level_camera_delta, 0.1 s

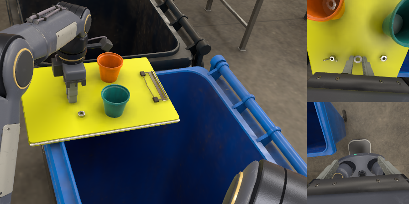R 115 425 116, 0 100 0, 36 0 -93, 110. L -114 674 721, 0 100 0, 35 0 -94, 23. Camera 1698, 10 68 73, 99 -15 0

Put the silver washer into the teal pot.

R500500500500500500500 L500491500500500500477
